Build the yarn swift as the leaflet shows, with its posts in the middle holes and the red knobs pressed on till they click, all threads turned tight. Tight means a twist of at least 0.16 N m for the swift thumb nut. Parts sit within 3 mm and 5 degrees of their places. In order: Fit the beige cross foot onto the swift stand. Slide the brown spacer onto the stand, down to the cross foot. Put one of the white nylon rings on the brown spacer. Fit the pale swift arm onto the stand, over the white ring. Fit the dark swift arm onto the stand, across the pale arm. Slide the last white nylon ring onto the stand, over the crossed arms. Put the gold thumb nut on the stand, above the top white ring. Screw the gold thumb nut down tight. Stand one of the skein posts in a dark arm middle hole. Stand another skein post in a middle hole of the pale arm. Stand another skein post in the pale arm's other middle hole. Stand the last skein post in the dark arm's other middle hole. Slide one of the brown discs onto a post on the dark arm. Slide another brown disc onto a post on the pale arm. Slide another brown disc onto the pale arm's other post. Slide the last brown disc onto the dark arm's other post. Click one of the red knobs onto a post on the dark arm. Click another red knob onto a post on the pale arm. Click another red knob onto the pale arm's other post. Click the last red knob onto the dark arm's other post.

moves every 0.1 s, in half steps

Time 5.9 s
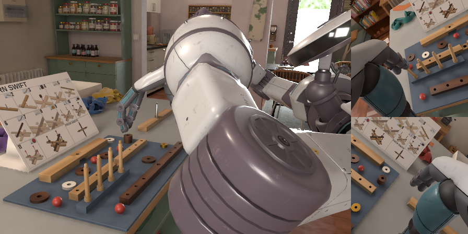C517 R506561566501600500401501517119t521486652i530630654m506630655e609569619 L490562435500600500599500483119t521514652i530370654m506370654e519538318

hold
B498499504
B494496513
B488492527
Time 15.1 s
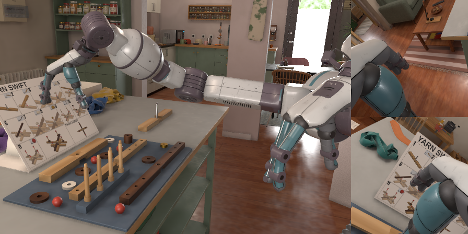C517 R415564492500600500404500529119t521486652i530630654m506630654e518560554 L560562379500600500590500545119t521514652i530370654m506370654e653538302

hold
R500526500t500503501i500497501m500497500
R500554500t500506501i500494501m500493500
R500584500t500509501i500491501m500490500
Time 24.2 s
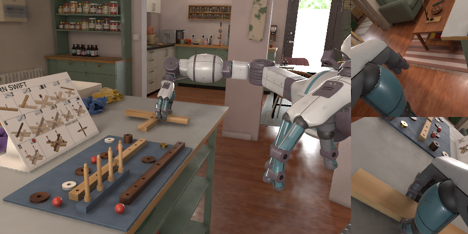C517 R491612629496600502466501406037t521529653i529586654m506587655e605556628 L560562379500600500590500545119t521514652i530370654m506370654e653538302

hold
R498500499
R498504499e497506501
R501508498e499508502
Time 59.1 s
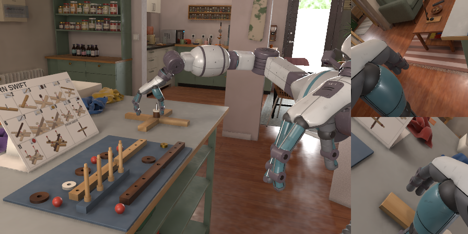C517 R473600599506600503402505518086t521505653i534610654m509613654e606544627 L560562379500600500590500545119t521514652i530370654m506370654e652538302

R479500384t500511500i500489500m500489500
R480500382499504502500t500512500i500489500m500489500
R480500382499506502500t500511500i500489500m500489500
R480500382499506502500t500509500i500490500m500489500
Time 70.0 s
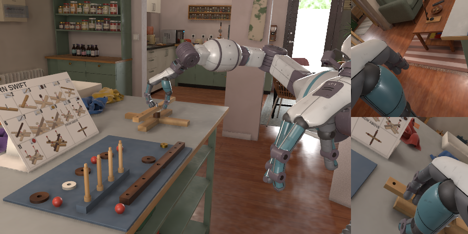C517 R484588584498600499406498534039t521528653i534588654m509588654e614540627 L560562379500600500590500545119t521514652i530370654m506370654e652538302

R503514381e436516492
R503516381e428524490
R503514381e423532487
R503514381e414540483
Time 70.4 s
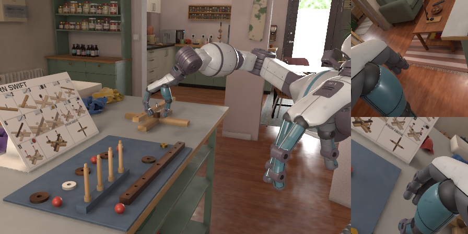C517 R485591560498600500406498534039t521528653i534588654m509588654e600545626 L560562379500600500590500545119t521514652i530370654m506370654e652538302

R503516381
R501514382
R503514381499500497500
R503514381
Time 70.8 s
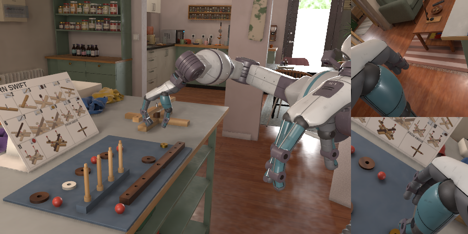C517 R486594536499600499406499534039t521528653i534588654m509588654e580555620 L560562379500600500590500545119t521514652i530370654m506370654e652538302

R504514379
R504516379501500498500
R503516381e386576417
R502516380e389568403
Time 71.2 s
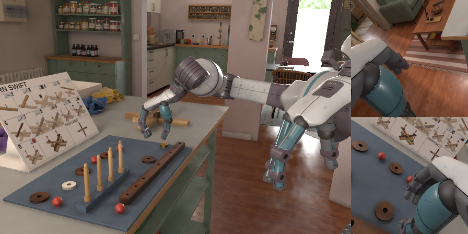C517 R486597512500600499406500535039t521528653i534588654m509588654e556571606 L560562379500600500590500545119t521514652i530370654m506370654e652538302

R503514381e398562399
R505522382e408554397
R505530391e424530409
R503540420e452516437
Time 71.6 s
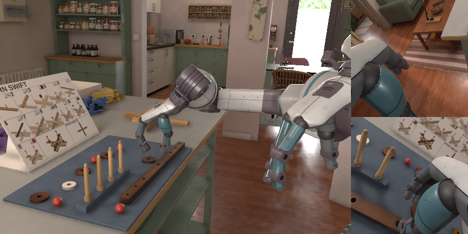C517 R487602489500600499406501535039t521528653i534588654m509588654e538581586 L560562379500600500590500545119t521514652i530370654m506370654e652538302

R501542453e475514462
R502530480e492512486
hold
hold
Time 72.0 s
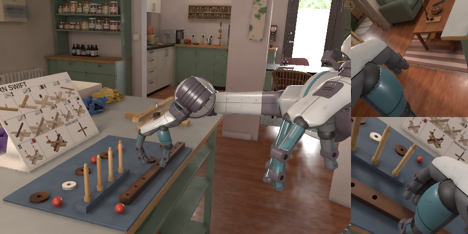C517 R487608482500600500406500535039t521528653i534588654m509588654e534584581 L560562379500600500590500545119t521514652i530370654m506370654e652539302

R500500500
R500504500
R500520500
R498536499t500502500i500499500m500499500
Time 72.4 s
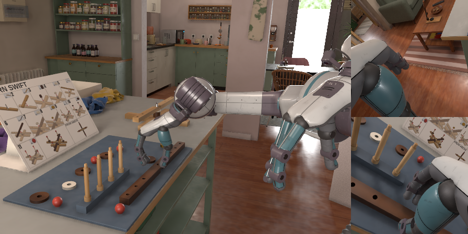C517 R487609482500600500406500535039t521528653i534588654m509588654e534584582 L560562379500600500590500545119t521514652i530370654m506370654e652538302

R498540499501500498500t500506500i500496500m500495500
R498532499
R500516500t500505500i500496500m500495500
Rt500505500i500496500m500495500
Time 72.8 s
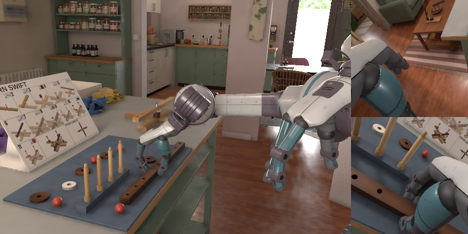C517 R487615482501600500406501535029t521534653i534584654m509583654e535586582 L560562379500600500590500545119t521514652i530370654m506370654e652539302

Rt500504500i500496500m500501500
R500500500t500500499i500499500m500501500
Rt501514496i499495499m499493498
Rt503528491i498488497m499485495
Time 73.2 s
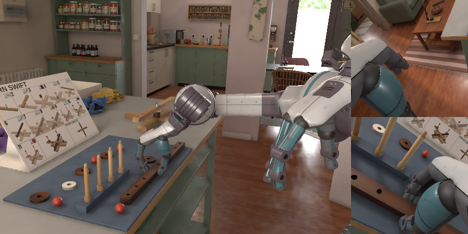C517 R487615482501600500406501535026t521535653i534582655m509583654e535586582 L560562379500600500590500545119t521514652i530370654m506370654e652539302

Rt504538485i498482494m499481492
hold
R500496500i498482494m499481492
R502478505
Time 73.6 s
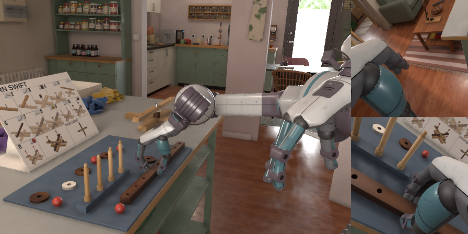C517 R487615482501600500406501535023t522538653i534581654m510582654e535586582 L560562379500600500590500545119t521514652i530370654m506370654e652539302

R502456517
R504446550
R509448584e552452572
R510460608e577442597
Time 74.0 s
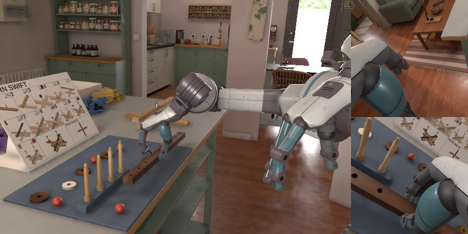C517 R488605494501600500406501535023t522538653i534581654m510582654e540581590 L560562379500600500590500545119t521514652i530370654m506370654e653538302

R510472615
R508482616
R504482614
R500482616
